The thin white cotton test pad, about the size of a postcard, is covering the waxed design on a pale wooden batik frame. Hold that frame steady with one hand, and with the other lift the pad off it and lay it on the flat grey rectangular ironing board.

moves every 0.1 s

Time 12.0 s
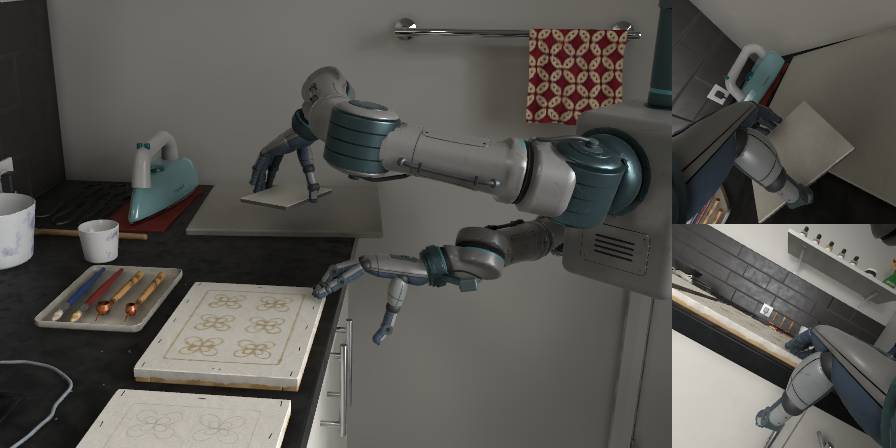C519 R507627524439577482421439509093t515490622i521603619m504605623r488605619l472602598e610619600 L481605612500600496578498438093t516511622i521394618m504394622r488396620l472401599e511557508

L501510550500508500500
Rm499488502 L500512549500508501500
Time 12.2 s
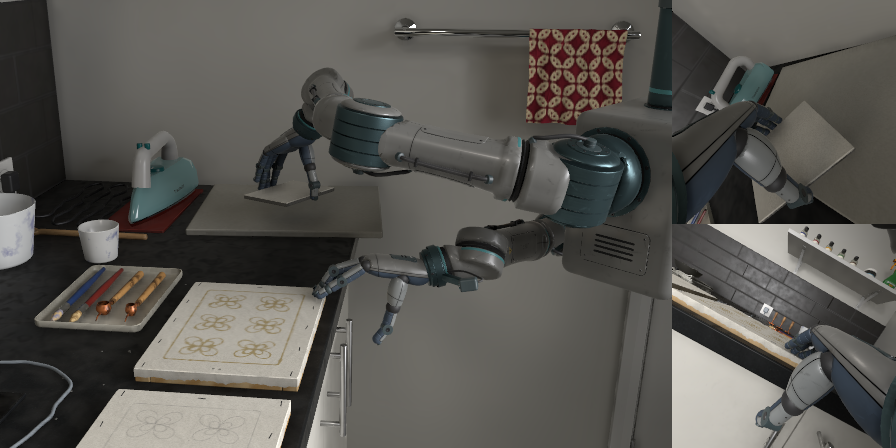C519 R507627524439577482421439509093t515490622i521603619m504605623r488605619l472602598e610619600 L482607623499600495574497433093t516511622i521394618m504394622r488396620l472401599e513558519

L500514548501507501500t498492501i500509502r500506502
L500516545501506500500
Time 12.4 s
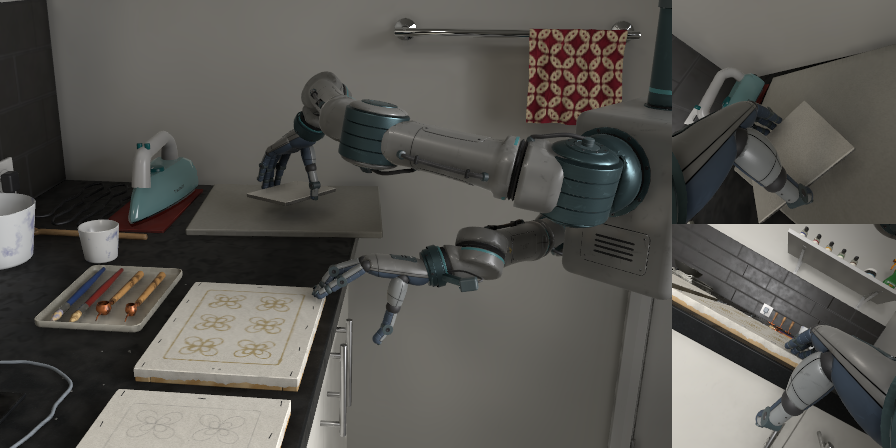C519 R507627524439577482421439509093t515490622i521603619m504605623r488605619l472602598e610619600 L482610634499600495571497429093t516511622i521394617m504394622r487396620l472401599e516560529

L500518540501505500500
Rr500490502 L499519533
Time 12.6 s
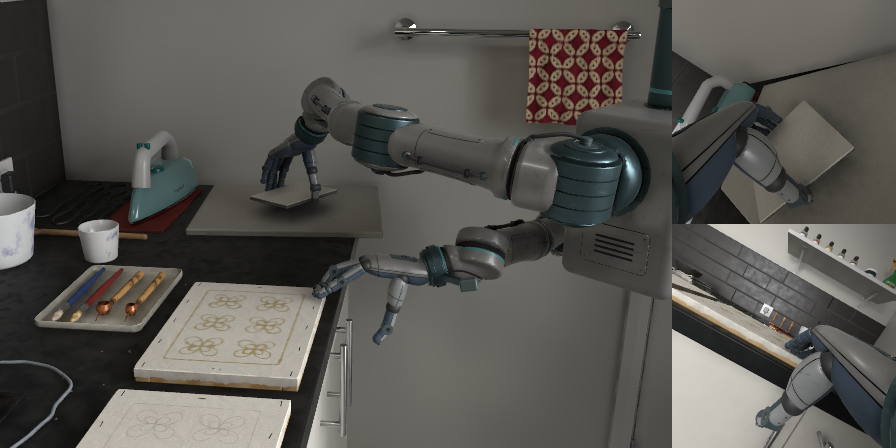C519 R507627524439577481421439509093t515490622i521603619m504605623r488605619l472602598e610619600 L483614642499600495568497427093t516511622i521394617m504394622r487396620l472401599e521563539

Rm500488502 L498517523
L498515513
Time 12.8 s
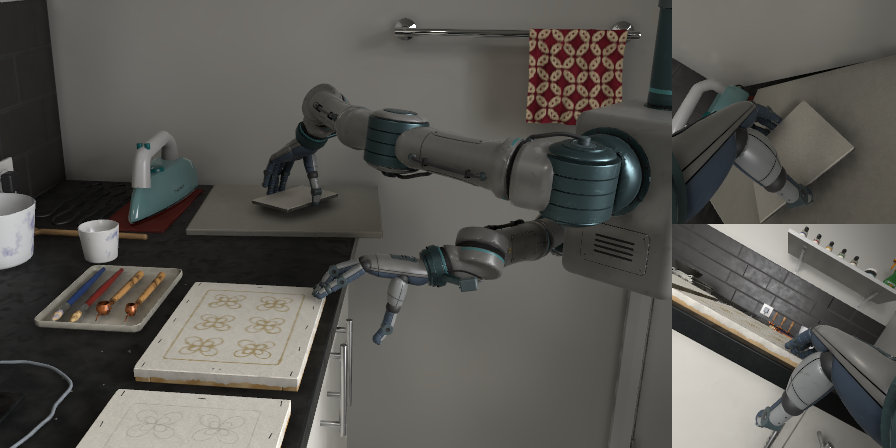C519 R507627524439577481421439509093t515490622i521603619m504605623r488605619l472602598e610619600 L483618647499600496568497427093t516511622i521394617m504394622r487397620l472401599e525566546

Rr500489503 L498513505
Rr500488503 L498510500
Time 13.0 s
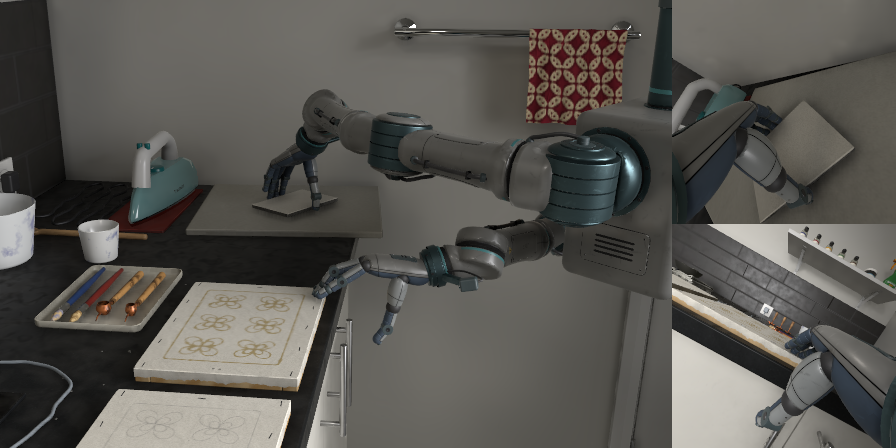C519 R507627524439577481421440509093t515490622i521603619m504605623r488605619l472602598e610619600 L483620648499600496568498427093t516511622i521394617m504394622r487397620l472401599e527568548

L498507499
Rm499488502r500488504 L498506499
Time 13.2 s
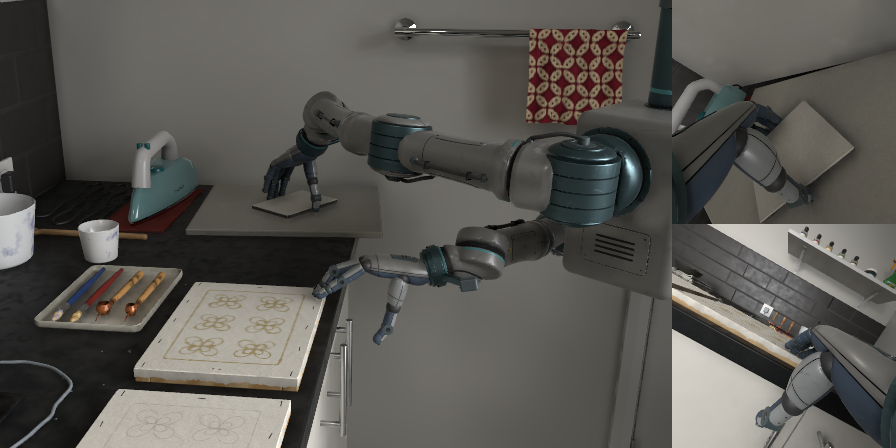C519 R508627524439577481421439509093t515490622i521603619m504605623r488605619l472602598e610619600 L483620648498600497568499427093t516511622i521394617m504394622r487397620l472401599e527568548

hold
L499506499
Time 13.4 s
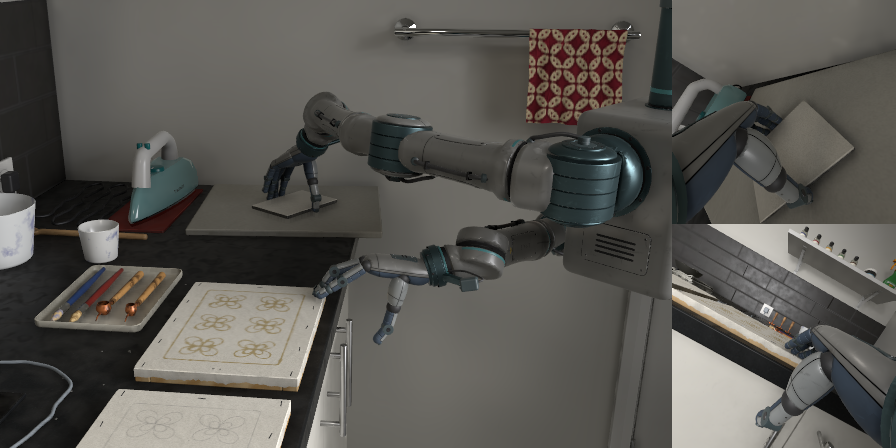C519 R508627524439577481421439509093t515490622i521603619m504605623r488605620l472602598e610619600 L483620648498600497568499427093t516511621i521394617m504394622r487397620l472401599e527569548

Rr500490503
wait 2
L498505499t499496500i500504501m500501500r500502501
Lt501500500i500499500m500499500r500499500
Rm500488502 L498504499t500502499i500498499m500498499r500498499l500498499
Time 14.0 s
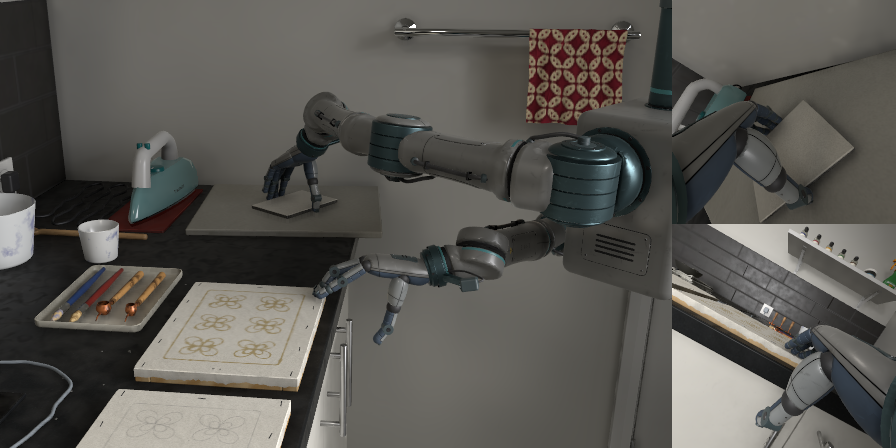C519 R508627524439577482421439509093t515490622i521603619m504605623r487605620l472602598e610619600 L483620648498600497568499427093t516512621i521392617m504393622r487395620l472401599e527569548

R499506500 L498502499t500504498i500496498m500495498r500496498l500495497
R497497500499500498500 L498496499t499508496i500490493m500489493r500487492l500489492
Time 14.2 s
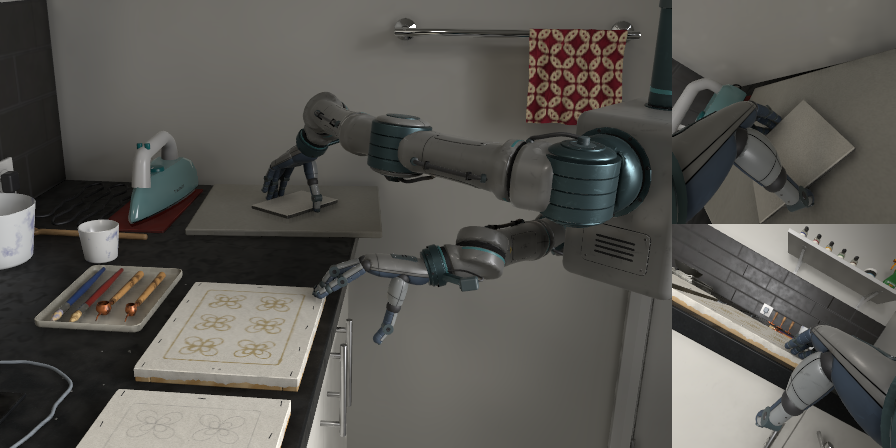C519 R508626524439577481421440509093t515490622i521603619m504604623r487604620l472602598e610619600 L483620648498600497568499427093t516514620i521390615m504391620r487393619l471398598e527569548

R497487500500500499500m500489501r500491503e496495500 L499488499500500500500t502519489i500478482m500475480r500474481l498482485
R504477502e496493504 L501475497504500504500t500522485i500481485m500481485r500479484l497481482e488490484
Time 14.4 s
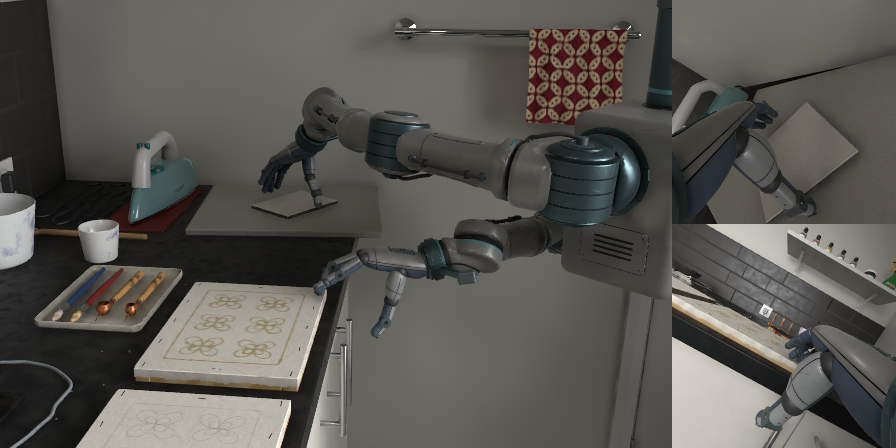C519 R507623524439577482421440509093t515490622i521603619m504595625r488597622l472602598e609618600 L482617647497600497568500427093t517525615i521377606m504376610r487377609l471386589e526567547

R515471504m500504499r500503499e498491511 L505465494509500509500t498516488m500489490r500489490
R526474508499500498500m500509499r500508497e504493518 L509458491512500512500t498507492m500496496r500495495l498493491
